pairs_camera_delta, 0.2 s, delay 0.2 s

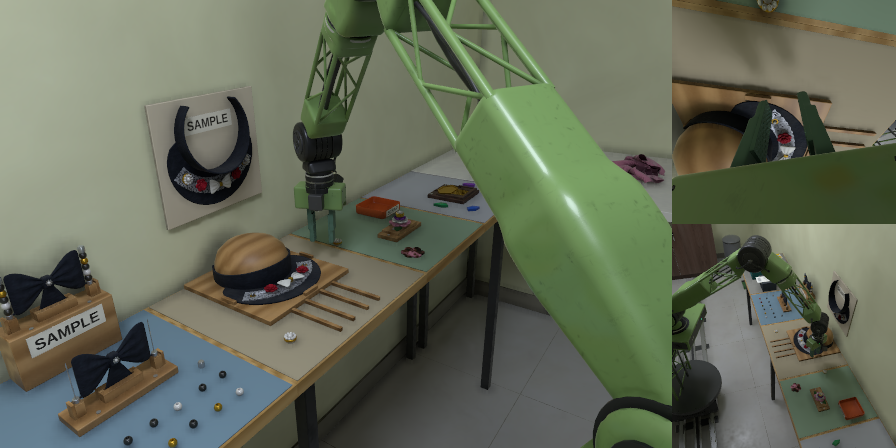R -31 40 1215, 4 92 38, 97 6 -24, 34. Base. Camera 558, -4 -92 -38

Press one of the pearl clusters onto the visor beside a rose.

position x=+25 y=-25 z=+64 rotation rx=+0.4 ry=+1.6 rz=+0.4 | base forward=+0 left=+0 turn_left=+0.0
